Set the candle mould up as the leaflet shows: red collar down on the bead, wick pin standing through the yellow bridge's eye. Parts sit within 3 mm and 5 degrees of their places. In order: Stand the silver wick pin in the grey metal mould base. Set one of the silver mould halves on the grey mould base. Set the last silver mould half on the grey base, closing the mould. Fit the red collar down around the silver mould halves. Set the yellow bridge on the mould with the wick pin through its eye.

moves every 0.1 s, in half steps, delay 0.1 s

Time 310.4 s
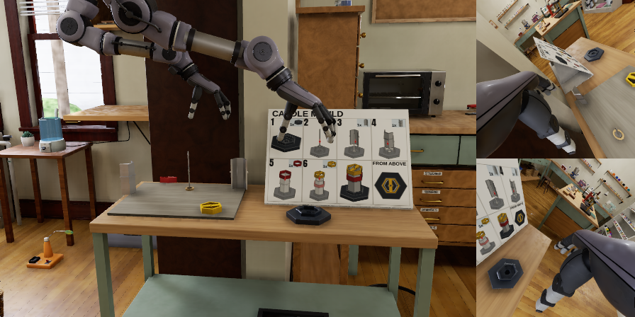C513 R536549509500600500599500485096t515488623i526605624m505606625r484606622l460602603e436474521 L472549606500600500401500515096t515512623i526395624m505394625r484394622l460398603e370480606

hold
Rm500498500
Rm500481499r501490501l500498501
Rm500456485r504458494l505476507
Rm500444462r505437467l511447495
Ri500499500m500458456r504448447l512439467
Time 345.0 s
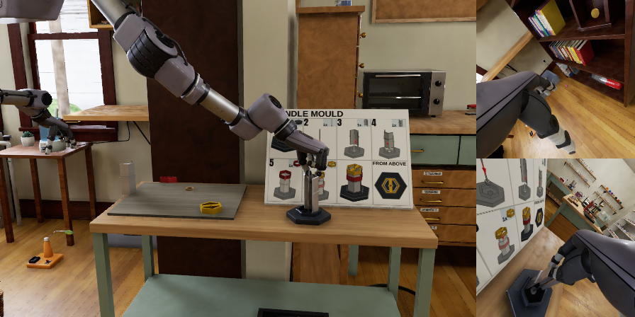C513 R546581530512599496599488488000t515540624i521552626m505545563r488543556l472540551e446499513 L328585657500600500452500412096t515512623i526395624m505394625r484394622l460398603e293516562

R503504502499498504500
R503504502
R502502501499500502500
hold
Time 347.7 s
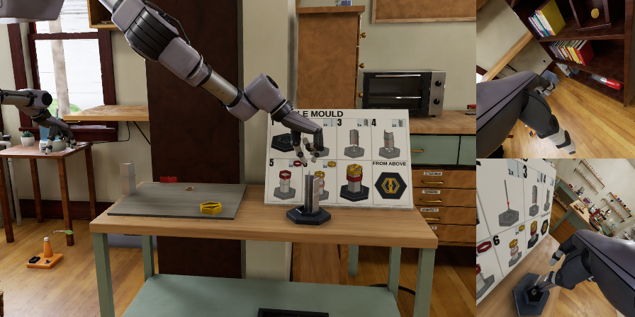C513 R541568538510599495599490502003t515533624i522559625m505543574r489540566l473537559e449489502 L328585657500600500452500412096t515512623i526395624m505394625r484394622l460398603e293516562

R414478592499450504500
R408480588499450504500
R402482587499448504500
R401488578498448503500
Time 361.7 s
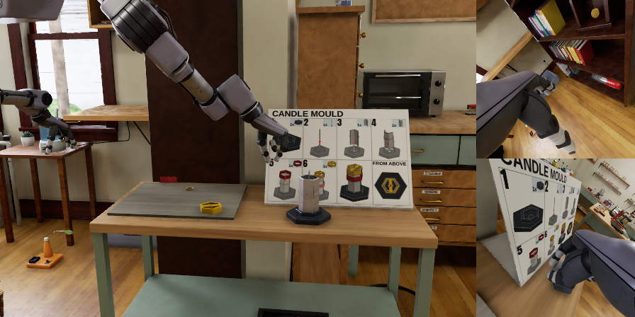C513 R518572553500600506599499516002t515535624i521559625m505543574r489540566l473538559e444484493 L328585657500600500452500412096t515512623i526395624m505394625r484394622l460398603e293516562

R425516592499466509500
R422518590499466509500
R417518589499464509500
R414520587496464509500
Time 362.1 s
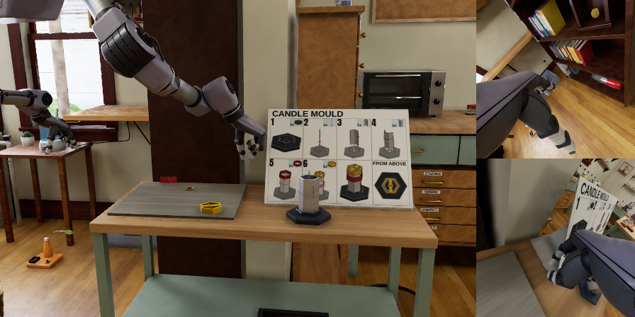C513 R500576573492600504591505541002t515534624i521559625m505543574r489540566l473538559e436497498 L328585657500600500452500412096t515512623i526395624m505394625r484394622l460398603e293516562

R415522583496466509500
R411524580499466509500
R409526577499466509500
R409528572499466509500
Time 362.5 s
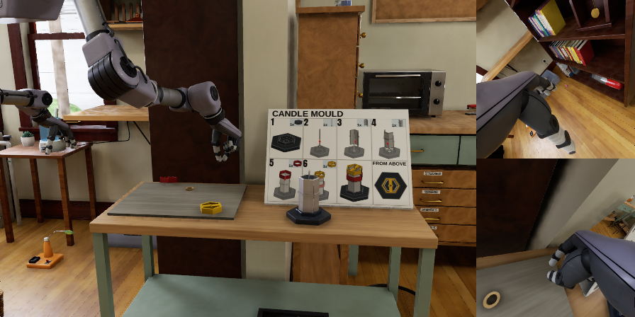C513 R480581591486599499577512563002t515534624i521559625m505543574r489540566l473538559e423511509 L328585657500600500452500412096t515512623i526395624m505394625r484394622l460398603e293516562

R409530569499466509500
R407530566497468508500
R403532563497468508500
R400534561499468509500
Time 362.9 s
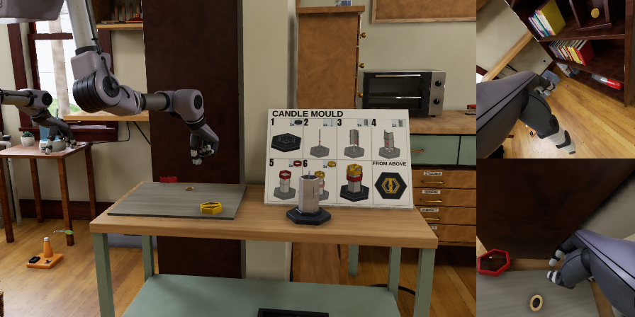C513 R459587606481598493558517580002t515534624i521559625m505543574r489540566l473538559e408521524 L328585657500600500452500412096t515512623i526395624m505394625r484394622l460398603e293516562

R410530553499472509500
R424526543498476506500
R440522533499480504500
R454516522499486504500
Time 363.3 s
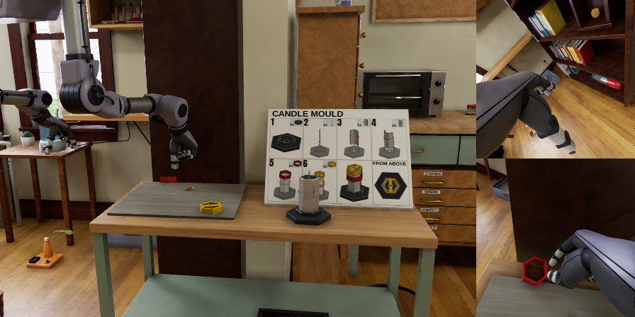C513 R440594616478597487539521590002t515534624i521559625m505543574r489540566l473538559e395525537 L328585657500600500452500412096t515512623i526395624m505394625r484394622l460398603e293516562

R472510513499492502500
hold
hold
hold
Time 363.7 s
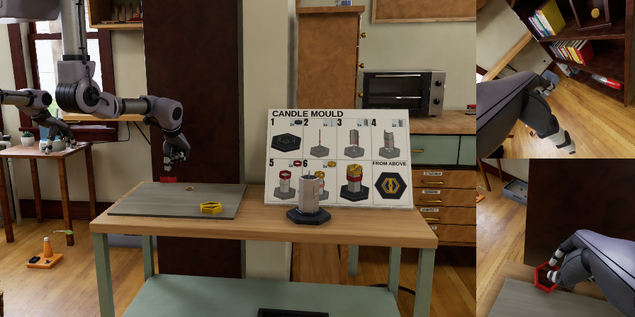C513 R435596619478596486534522592002t515534624i521559625m505543574r489540566l473538559e390525541 L328585657500600500452500412096t515512623i526395624m505394625r484394622l460398603e293516562

hold
Rt500499500
Rt500494501i501507502m500500504
Rt500481503i502522504m500505523
Rt500466502i503534502m500528544
Rt500461498i503535497m500552544
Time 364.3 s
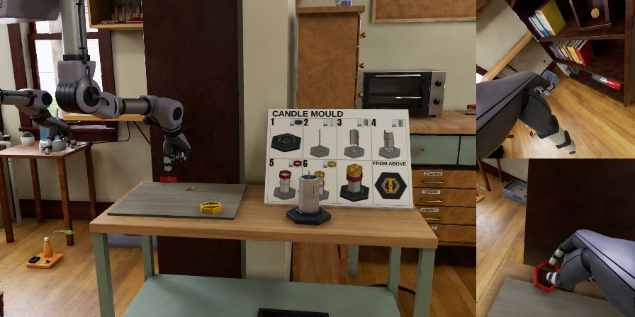C513 R435596619478596486534521592012t515528626i522567628m505543581r489540566l473538559e391525541 L328585657500600500452500412096t515512623i526395624m505394625r484394622l460398603e293516562

Rt501471496i503526495m500552527
Rm500538508
Rm500518500
Rm500508500
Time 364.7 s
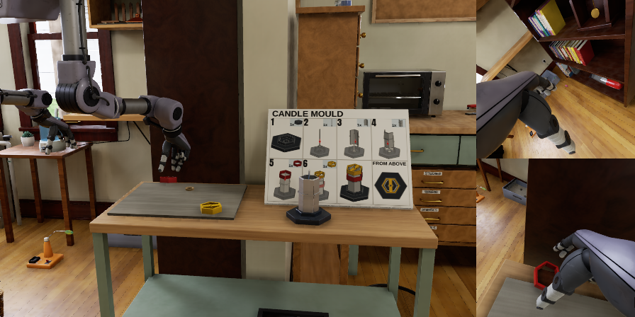C513 R435596619478596486534522592096t515490624i526603625m505598625r489540566l473538559e391525541 L328585657500600500452500412096t515512623i526395624m505394625r484394622l460398603e293516562

R500502500t500502501i500498501m500497500
R499512497t500505501i499494501m500492500
R499522494t500509501i499491501m500489500
R497526493t500511501i499490500m500489500
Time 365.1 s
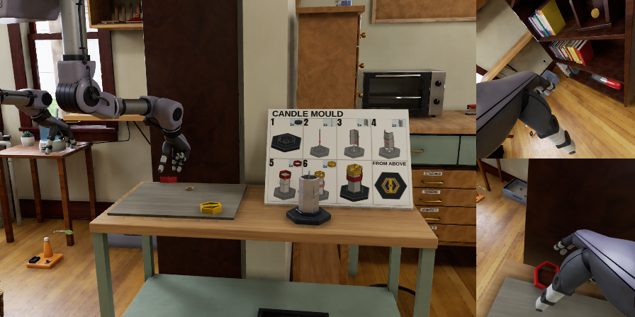C513 R435597618478596486534522591096t515490624i526603625m505601625r489540566l473538559e391525541 L328585657500600500452500412096t515512623i526395624m505394625r484394622l460398603e293516562

R497526493499500502500t500511500i499494500m500495500
R497526493i500496500m500496500
R499522494t500498499i500499500m500499500
R499512497t499496500i500496500m500495500r500500499l500500499
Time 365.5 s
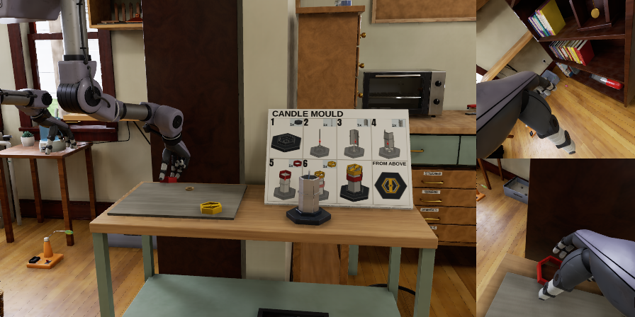C513 R435603617477596485534522591074t516504626i525593626m505592625r489540566l473538559e392525542 L328585657500600500452500412096t515512623i526395624m505394625r484394622l460398603e293516562

Rt499497500i500498500m500499500r500500501l500500501
R500500500t500502499r500500501
Rt500499499l500500501
Rt500500499
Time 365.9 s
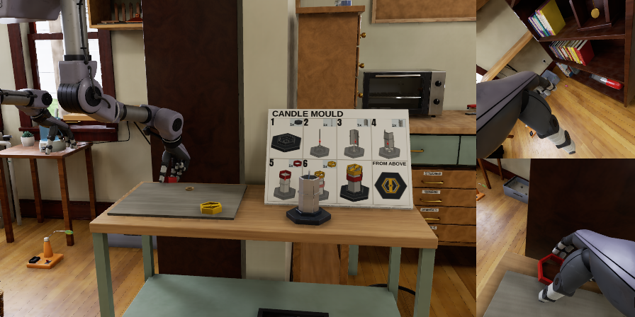C513 R435604616477596485534522591074t515501625i524590626m505590625r489540566l473538560e392525542 L328585657500600500452500412096t515512623i526395624m505394625r484394622l460398603e293516562

Rr500500499
Rt500505500i500498500m500497500r500500498l500500499
Rt500502500r500500499
Rt500504500i500496500m500495500
Rt500504500i500496500m500495500r500500501
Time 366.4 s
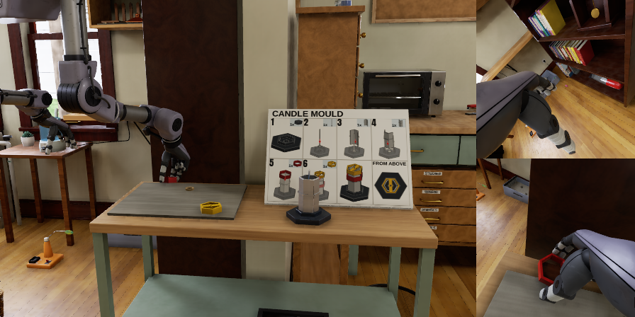C513 R435604616477596485534522591071t515503625i524589626m505588625r489540565l473538559e392525542 L328585657500600500452500412096t515512623i526395624m505394625r484394622l460398603e293516562

Rt500504500i500496500m500495500l500500501
Rt500505500i500496500m500495500
Rt500504500i500495500m500495500
Rt500504500i500495500m500495500
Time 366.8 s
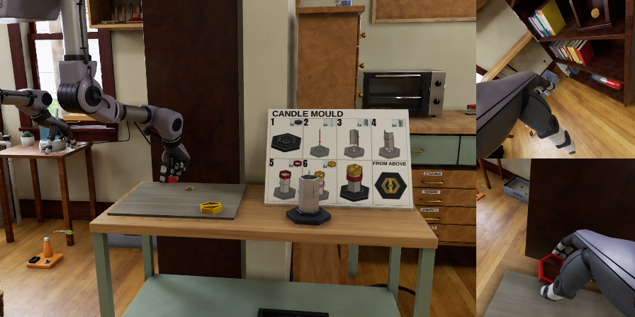C513 R435604616477596485534522591061t515507624i524584626m505582625r489540566l473538560e392525542 L328585657500600500452500412096t515512623i526395624m505394625r484394622l460398603e293516562

Rt500504500i500495500m500495500
Rt500499500i500495500m500499500
Ri500495500m500501500
Rt500503500i500499500m500498500
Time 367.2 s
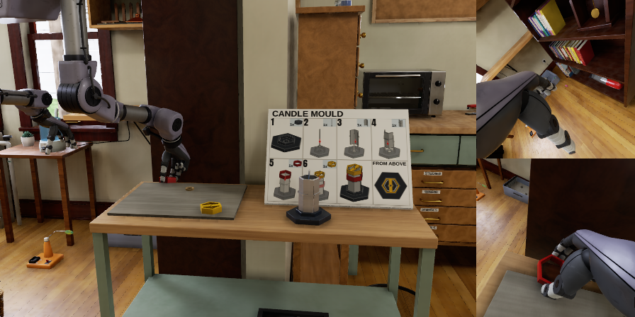C513 R435604616477596485534522591055t515508624i523579626m505579626r489540566l473538560e392525542 L328585657500600500452500412096t515512623i526395624m505394625r484394622l460398603e293516562

R500498500t501510499i500499499m500496499r500500498l500500498
R500492500t501515499i500497499m500494498r500500497
R500484500i500495499l500500497
R500480500i499493500m500492499r500500497
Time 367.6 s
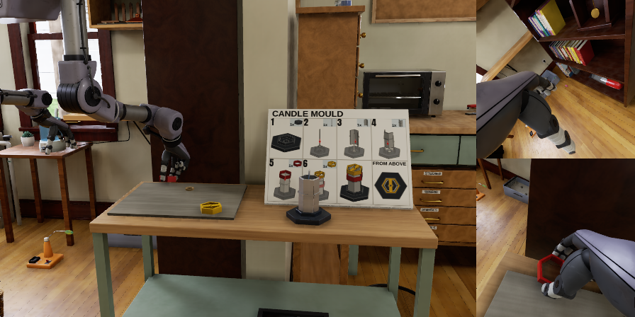C513 R435603616477596485534522591053t515511624i523579625m505578625r489540564l473538558e392525541 L328585657500600500452500412096t515512623i526395624m505394625r484394622l460398603e293516562

R500482500r500500497l500500498
R500482500l500500498
R500482500r500500497l500500498
hold
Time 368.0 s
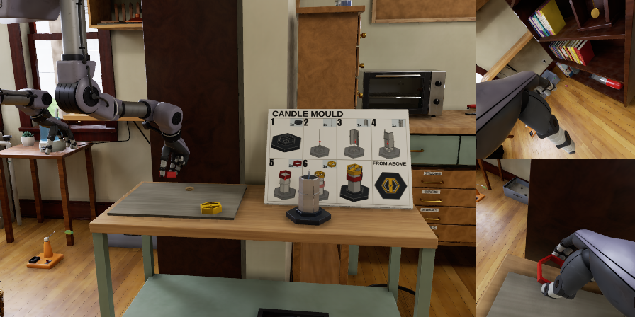C513 R435599616477596485534522591052t515510624i523578626m505578626r489540561l473538556e391525540 L328585657500600500452500412096t515512623i526395624m505394625r484394622l460398603e293516562

Rm500493498r500501497l500501498
hold
hold
Rt500513499r500501498l500501498
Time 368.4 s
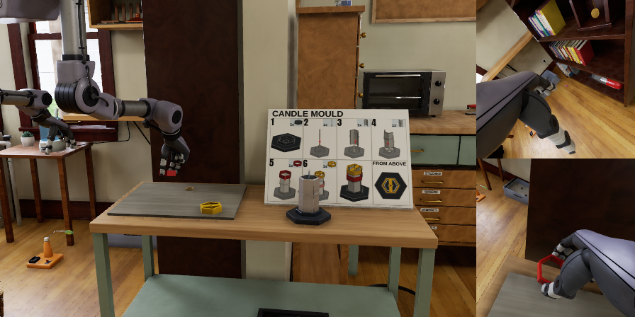C513 R435598616477596485534522591052t515510624i523578626m505577625r488541558l473539553e391525540 L328585657500600500452500412096t515512623i526395624m505394625r484394622l460398603e293516562

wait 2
R516494487501508498500
R534488470501516498500r500501500l500501499
R552484453502526497500
R567480441502534497500
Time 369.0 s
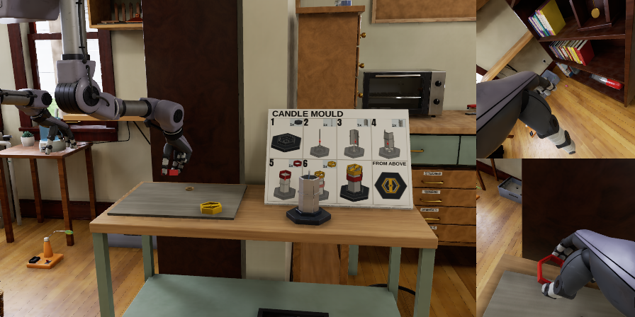C513 R438597613477596487539522589052t515510624i523578626m505578625r488542556l472540551e393525536 L328585657500600500452500412096t515512623i526395624m505394625r484394622l460398603e293516562

R581476428503542495500
R590472421502546494500
R594470418502548494500
R593470420503548492500
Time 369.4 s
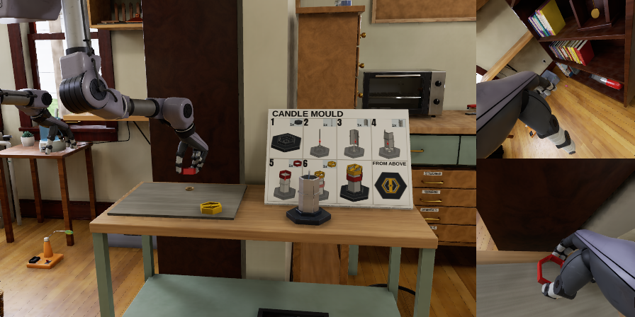C513 R456592599478597496565518573052t515510624i523578626m505578625r488543556l472540551e403521520 L328585657500600500452500413096t515512623i526395624m505394625r484394622l460398603e293516562

R593472420503548492500
R592472419502550494500
R594470418502550494500
R592472422503548492500
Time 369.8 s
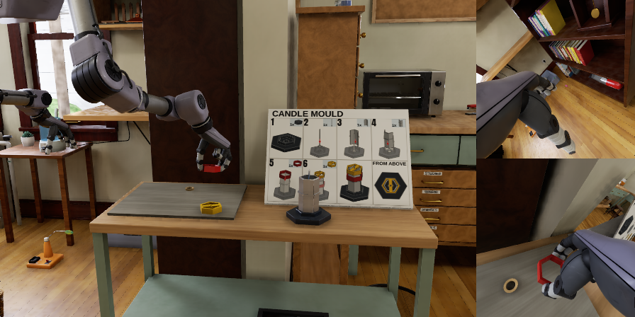C513 R477585582482598505588513545052t515510624i523578626m505578625r488543556l472540551e417511504 L328585657500600500452500413096t515512623i526395624m505394625r484394622l460398603e293516562

R590472421503550492500
R592472419504550493500
R590472421502548494500
R593470420502550494500
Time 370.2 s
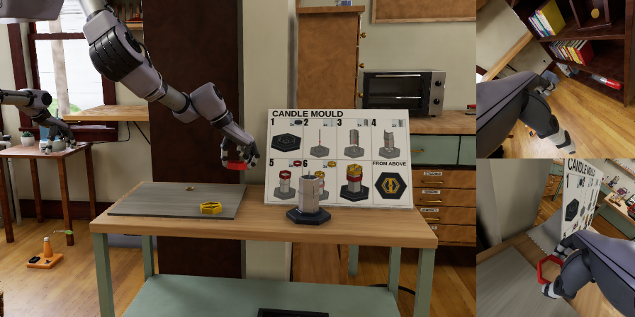C513 R497579564490599513599508510052t515510624i523578626m505578625r488543556l472540551e432497495 L328585657500600500452500412096t515512623i526395624m505394625r484394622l460398603e293516562

R592472422503548492500
R593472420503548492500
R592470419502550494500t502513499
R589470422502550494500
